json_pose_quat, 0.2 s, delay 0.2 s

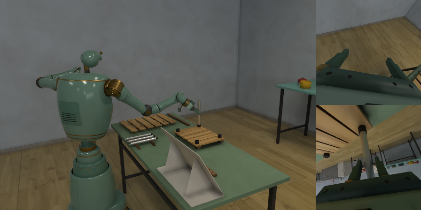R 555 -698 163, 34 -67 -66, 89 45 0, 38. L 533 407 364, 77 17 -61, 20 -98 -1, 110. Base. Camera -1432 -1287 828, 87 42 -28, 42 -91 -4
{"right": {"position": [0.555, -0.698, 0.163], "rotation": [0.354, 0.475, 0.776, -0.217], "gripper": 0.038}, "left": {"position": [0.533, 0.407, 0.364], "rotation": [0.048, -0.893, -0.090, -0.438], "gripper": 0.110}, "base": [0.000, 0.000, 0.000]}

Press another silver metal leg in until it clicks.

{"right": {"position": [0.544, -0.674, 0.170], "rotation": [0.352, 0.410, 0.804, -0.248]}}
